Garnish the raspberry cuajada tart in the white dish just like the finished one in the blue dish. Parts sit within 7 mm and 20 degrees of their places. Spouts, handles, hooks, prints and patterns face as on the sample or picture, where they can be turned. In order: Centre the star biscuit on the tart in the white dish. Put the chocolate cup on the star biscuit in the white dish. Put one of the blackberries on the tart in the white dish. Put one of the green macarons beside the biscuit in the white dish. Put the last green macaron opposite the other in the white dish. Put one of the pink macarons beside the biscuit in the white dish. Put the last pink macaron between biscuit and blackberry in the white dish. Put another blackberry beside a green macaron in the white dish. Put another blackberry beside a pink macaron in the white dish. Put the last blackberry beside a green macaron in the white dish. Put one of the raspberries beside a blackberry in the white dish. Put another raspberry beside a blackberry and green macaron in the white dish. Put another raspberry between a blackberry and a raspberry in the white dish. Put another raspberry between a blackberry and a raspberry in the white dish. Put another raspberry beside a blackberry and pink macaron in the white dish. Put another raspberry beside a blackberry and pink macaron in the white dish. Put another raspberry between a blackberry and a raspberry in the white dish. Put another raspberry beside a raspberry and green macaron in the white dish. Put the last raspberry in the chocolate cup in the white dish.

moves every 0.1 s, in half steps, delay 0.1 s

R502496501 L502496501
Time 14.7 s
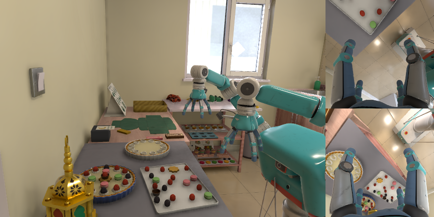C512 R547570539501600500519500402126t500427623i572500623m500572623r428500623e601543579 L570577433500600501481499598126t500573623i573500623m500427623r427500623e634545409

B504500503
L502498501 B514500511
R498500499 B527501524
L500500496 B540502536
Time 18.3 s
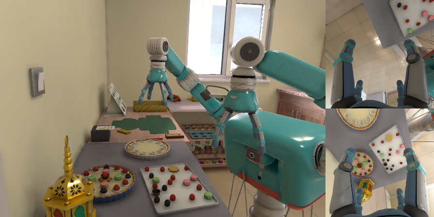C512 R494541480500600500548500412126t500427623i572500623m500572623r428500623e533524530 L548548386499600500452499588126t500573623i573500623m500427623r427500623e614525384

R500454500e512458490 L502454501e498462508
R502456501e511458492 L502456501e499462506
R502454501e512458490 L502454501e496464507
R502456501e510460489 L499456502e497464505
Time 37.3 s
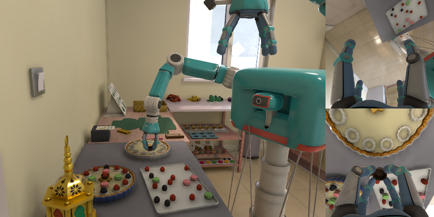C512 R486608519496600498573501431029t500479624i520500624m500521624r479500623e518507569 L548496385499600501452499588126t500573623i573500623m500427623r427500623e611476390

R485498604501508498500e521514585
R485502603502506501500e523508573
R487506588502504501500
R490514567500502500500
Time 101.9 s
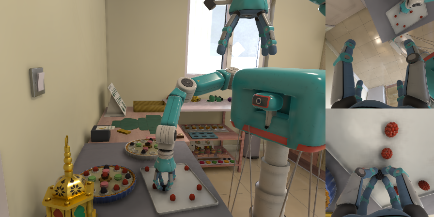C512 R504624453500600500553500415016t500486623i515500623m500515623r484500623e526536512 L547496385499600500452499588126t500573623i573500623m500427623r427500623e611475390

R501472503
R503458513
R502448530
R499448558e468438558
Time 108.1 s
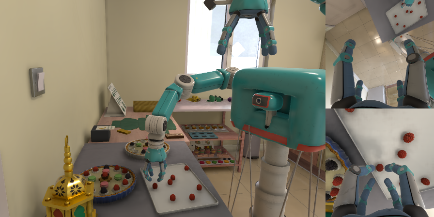C512 R494617456500600500561500420035t500476623i524500623m500524623r476500623e525534515 L547496385499600500452499588126t500573623i573500623m500427623r427500623e612475390

hold
hold
R500514500t500505500i495500500m500496500r506500500
R502532501
R502534501i495500500m500496500
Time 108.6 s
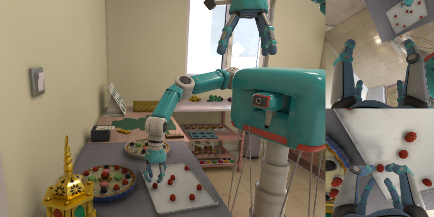C512 R494620456500600500560500420031t500478623i522500623m500523623r478500624e526537514 L548496385499600500452499588126t500573623i573500623m500427623r427500623e612475390

R499524502t500505500i495500500m500496500r506500499
R502512501t500505500i495500500m500496500r506500499
Ri495500500m500496500
R502496501t500505500i495500500m500496500r505500500
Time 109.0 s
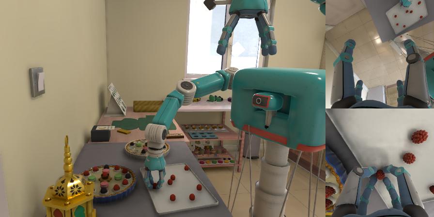C512 R494625456500600500561500420021t500484623i517500623m500518623r484500623e527540513 L547496385499600500452499588126t500573623i573500623m500427623r427500623e612475390

Rt500505500i499500499m500498500r499500500
Rt500501500i497500499r501500500
Rt500503498i493500497m500494497r506500497
R502496501t500502498
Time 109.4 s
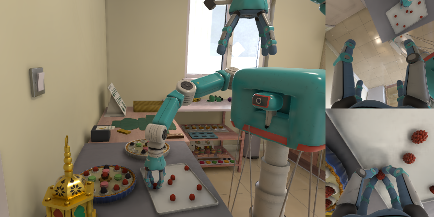C512 R494624456500600500560500420018t500486624i516500624m500518624r484500623e527540513 L547496385499600500452499588126t500573623i573500623m500427623r427500623e612475390

R502492501
R500484500m500495498
R501474503
R498458513r505500498
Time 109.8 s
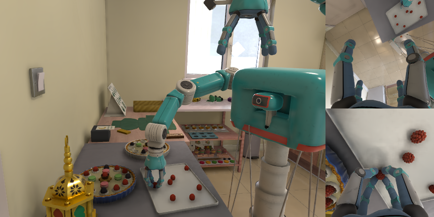C512 R494623456500600500560500420017t500486623i515500623m500517623r486500623e526538514 L547496385499600500452499588126t500573623i573500623m500427623r427500623e612475390

R490446529e473450531
R479448554500502500500
R470458577
R462470591500504500500
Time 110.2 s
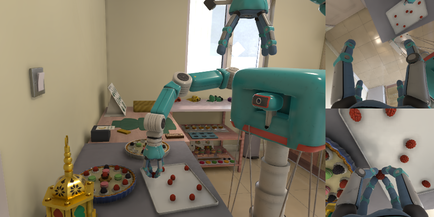C512 R491613465499600500560500420017t500486623i515500623m500517623r486500623e519527525 L548496385499600501452499588126t500573623i573500623m500427623r427500623e611475390

R461480597500506500500e475470579
R460488599501508498500e481480576
R460494599501508498500e487488574
R461498602500508500500e489492573
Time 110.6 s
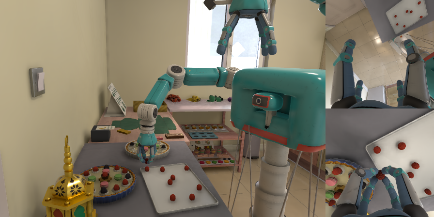C512 R482609485500600500556500417017t500486623i515500623m500517623r486500623e515522543 L548496385499600500452499588126t500573623i573500623m500427623r427500623e612475390

R460498601500508500500e495492572
R460496601500508500500e497494566
R460496601502508501500
R459496602502508501500
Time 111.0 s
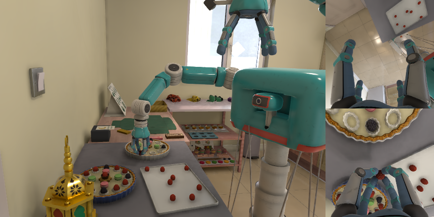C512 R474609508500600500551500414017t500486623i515500623m500517623r486500623e515521558 L547496385499600501452499588126t500573623i573500623m500427623r427500623e611475390

R460498599500506500500
R461498597500504500500
R462498591500504500500e509502540
R468500580
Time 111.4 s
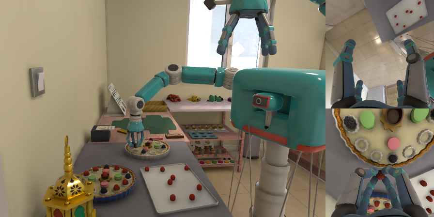C512 R465610529500600500547500412017t500486623i515500623m500516623r486500623e516522569 L547496385499600500452499588126t500573623i573500623m500427623r427500623e611475390

R475502561
R485506542
R492508525
R497506510
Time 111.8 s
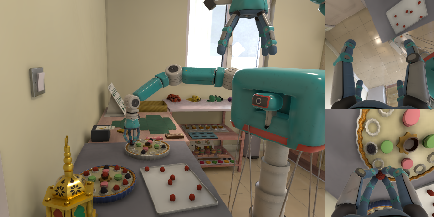C512 R461611541500600500546500411017t500486623i515500623m500516623r486500623e517524572 L547496385499600500452499588126t500573623i573500623m500427623r427500623e611475390

hold
hold
hold
R502516501
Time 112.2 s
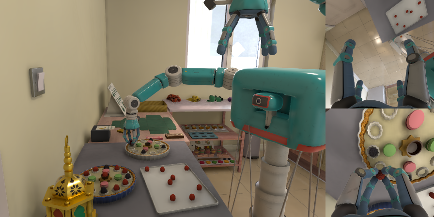C512 R460612542500600500546500411017t500486623i515500623m500516623r486500623e517525572 L547496385499600500452499588126t500573623i573500623m500427623r427500623e611475390

R502532501
R502532501500502500500
R500520500
R502510501
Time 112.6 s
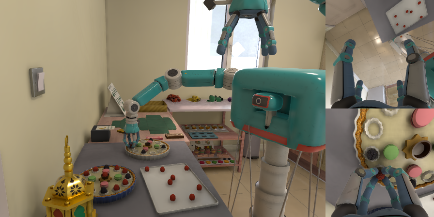C512 R460619542500600500546500411017t500486623i515500623m500516623r486500623e516529570 L547496385499600500452499588126t500573623i573500623m500427623r427500623e611475390

hold
hold
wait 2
Ri497500499m499497499r503500499
R502496501t500501500i499500500m500499500r501500500
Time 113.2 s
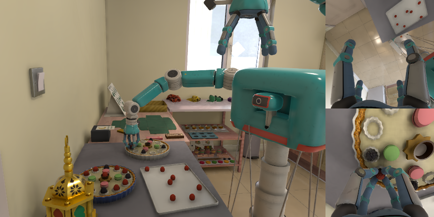C512 R460619542500600500546500411017t500486623i514500623m500517623r486500623e516530570 L548496385499600500452499588126t500573623i573500623m500427623r427500623e611475390

Rt500499500i501500500m500501500r499500500
Rt500498500i502500500m500502500r498500500
R500492500t500496500i504500500m500503500r497500500
R500488500t500495500i505500500m500504500r495500500
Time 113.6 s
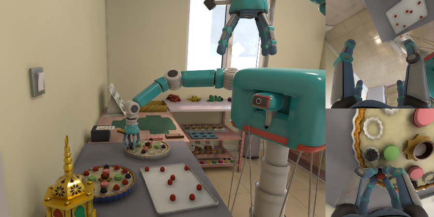C512 R460618542500600500546500411021t500484623i516500623m500518623r484500623e516529570 L547496385499600500452499588126t500573623i573500623m500427623r427500623e611475390

R502480501t500492500i508500500m500507500r492500500
R504474497m500504500
R510464485500494500500m500503500e496474498
R520460465500486500500t500498500e498464495
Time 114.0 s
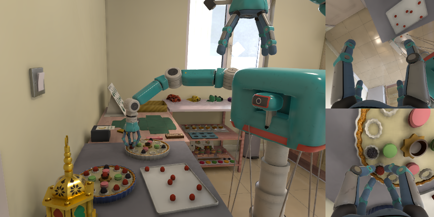C512 R461613540500600500547500412033t500477623i523500623m500524623r477500623e517526571 L547496385500600500452499588126t500573623i573500623m500427623r427500623e611475390

R531466440500478500500
R541478420500474500500
R547488409500470500500
R548492406500468500500
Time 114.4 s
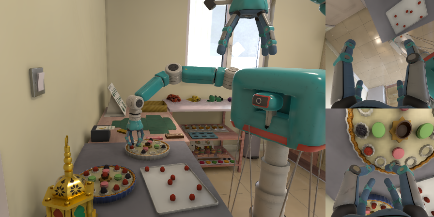C512 R468609524500600501563500422035t500476623i524500623m500524623r476500623e516521567 L547496385500600500452499588126t500573623i573500623m500427623r427500623e612475390

R550496402500468500500e493496452
R549498404499468502500e494496445
R548504407500468500500e497502440
R546512416500470500500e499512441
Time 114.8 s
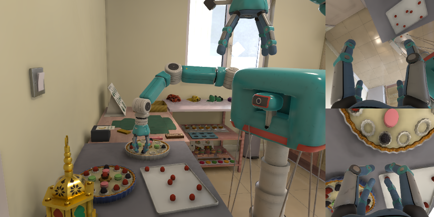C512 R478609503500600501580501440035t500476623i524500623m500524623r476500623e514520555 L547496385499600501452499588126t500573623i573500623m500427623r427500623e611475390

R537522432498476499500e501520451
R527530451498482499500e502524461
R515530474500488500500
R505520489499492502500
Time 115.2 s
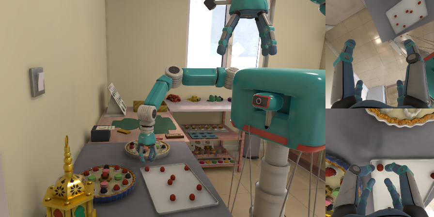C512 R484616491500600500588500452035t500476623i524500623m500524623r476500623e515525546 L547496385499600501452499588126t500573623i573500623m500427623r427500623e611475390

R504510497
hold
hold
hold
R499516502t500505500i494500500m500495500r505500500
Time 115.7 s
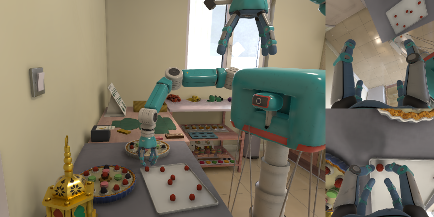C512 R484617491499600500588500453035t500476623i524500623m500524623r476500623e515526546 L547496385499600500452499588126t500573623i573500623m500427623r427500623e611475390

R499534502
R501534503t500505500m500495500r505500500
R502522501500500500500t500505500i494500500m500495500r505500500
R502510501t500505500i494500500m500495500r505500500
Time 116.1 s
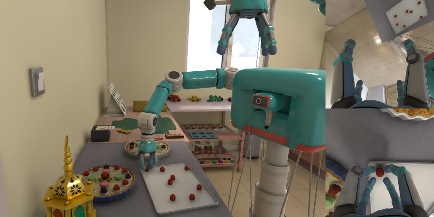C512 R484623491500600500588500453025t500481623i519500624m500520623r481500623e515531544 L547496385500600500452499588126t500573623i573500623m500427623r427500623e611475390

Rt500505500i494500500m500495500r505500500
Rt500505500i494500499m500495500r506500500
Rt500501499i496500498m500497499r503500499
Rt500503498i493500497m500494497r506500497
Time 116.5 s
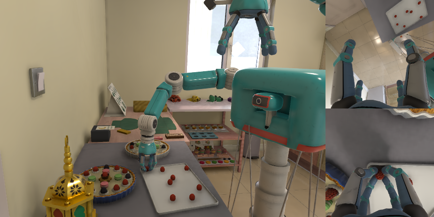C512 R484624491500600500588500453018t500485624i515500624m500516624r484500624e515532544 L548496385499600500452499588126t500573623i573500623m500427623r427500623e611475390

hold
R500496500i494500497
R500492500
R502484501
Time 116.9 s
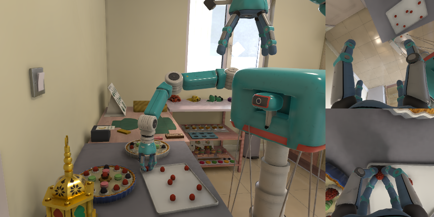C512 R484624491500600500588500453017t500485623i514500624m500515623r485500623e515532544 L547496385499600500452499588126t500573623i573500623m500427623r427500623e611475390

R501474503
R498460513500508500500
R494448524500518500500e496460525
R487448547500526500500e496456538
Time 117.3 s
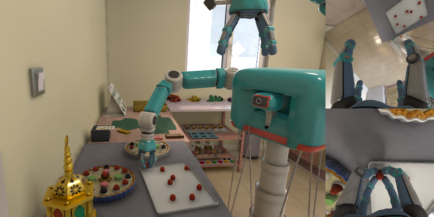C512 R484618493500600500586500449017t500485623i514500623m500515623r485500623e514526548 L547496385500600500452499588126t500573623i573500623m500427623r427500623e611475390

R481458567500532500500
R480472578500534500500
R479480581500536500500
R479488581501536498500
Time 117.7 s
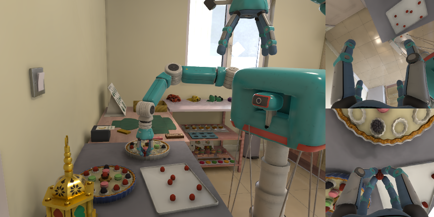C512 R480611507499600500572501431017t500485623i514500623m500515623r485500623e515520561 L547496385500600500452499588126t500573623i573500623m500427623r427500623e612475390

R478492583501536498500e508486549
R478494583500534500500
R478494583500534500500
R479496581500536500500
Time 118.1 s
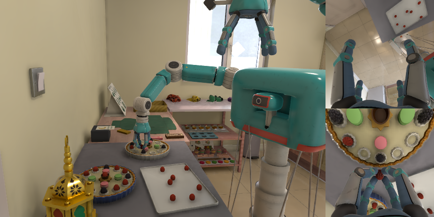C512 R475609525500600500551500414017t500485623i514500623m500515623r485500623e517518572 L547496385499600501452499588126t500573623i573500623m500427623r427500623e611475390

R478498583500536500500
R478498583500534500500
R476498582500536500500e512498533
R476498582500536500500e510500528
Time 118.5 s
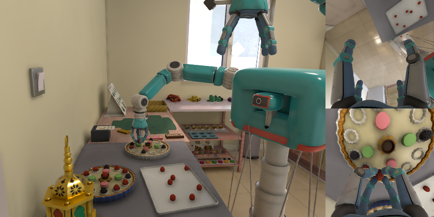C512 R470609543500600500526500403017t500485623i514500623m500515623r485500623e520518581 L547496385499600500452499588126t500573623i573500623m500427623r427500623e611475390

R477496580502534501500e512502529
R482500574502530501500e510506525
R484502562500526500500i496500498e507508517
R490508542500518500500e504510509
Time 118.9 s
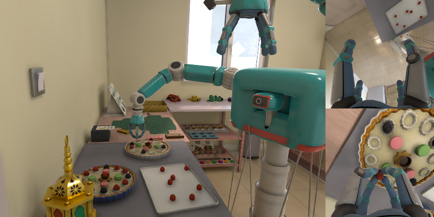C512 R466610560500600501502501400017t500485623i514500623m500515623r485500623e522519586 L547495385499600500452499588126t500573623i573500623m500427623r427500623e611475390

R494510524500510500500e503508504
R497506510
hold
hold
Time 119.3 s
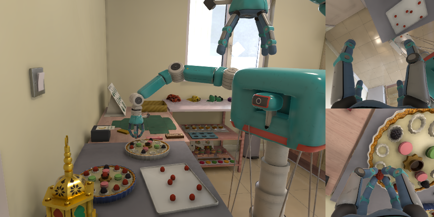C512 R464612564500600500495500400017t500485623i514500623m500515623r485500623e522520586 L548496385499600500452499588126t500573623i573500623m500427623r427500623e611475390

hold
R503516499
R503532499
R502532501
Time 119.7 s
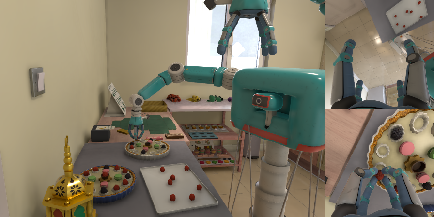C512 R465616564500600501495501400017t500485623i514500623m500515623r485500623e521523585 L548496385499600500452499588126t500573623i573500623m500427623r427500623e611475390

R502522501
R502510501
hold
hold
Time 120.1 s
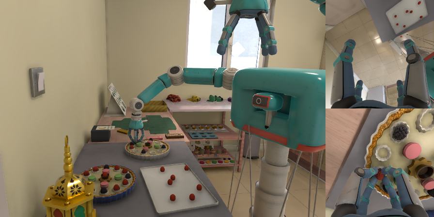C512 R464619564500600500495500400017t500485623i514500623m500515623r485500623e521525584 L548496385499600500452499588126t500573623i573500623m500427623r427500623e611475390

hold
R502498501t500501499i498500499m500498499r503500499
Rt500500501i499500500m500500501r500500501
R502496501t500498500i502500500m500502500r498500500
Rt500497500i503500500m500503500r497500500
R500494500t500496499i504500499m500504499r496500499
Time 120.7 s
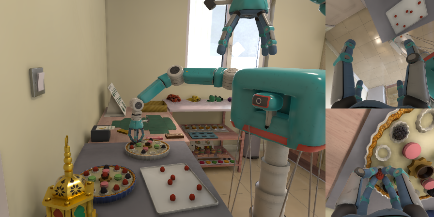C512 R465618564500600501495501400019t500484623i516500623m500517624r484500624e521525584 L548496385499600500452499588126t500573623i573500623m500427623r427500623e611475390

R500488500t500493500i508500500m500507500r492500500
R502480501t500494500r493500500
R504474497r495500500
R506466483t500498500
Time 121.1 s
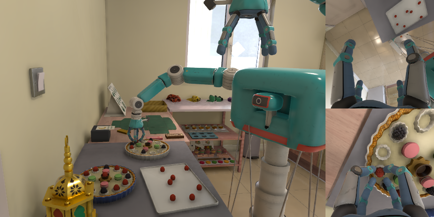C512 R465616564500600501495501400032t500477623i522500623m500523623r477500623e521523585 L547496385499600500452499588126t500573623i573500623m500427623r427500623e611475390

R514460464
R527466439e497466487
R535478419
R537488406
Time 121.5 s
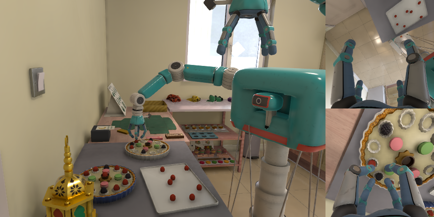C512 R468609554500600501495501400034t500476623i524500623m500524623r476500623e521516583 L548495385500600500452499588126t500573623i573500623m500427623r427500623e612475390

R539494403
R540494401e487490455
R541496402e485490445
R541496402
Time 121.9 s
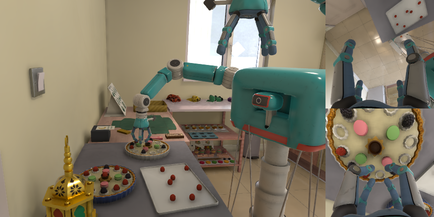C512 R476609533500600501495501400035t500476623i524500623m500524623r476500623e518514573 L547496385499600500452499588126t500573623i573500623m500427623r427500623e611475390

R539496403
R539498403497500501500
R541498402e492498433
R541496402
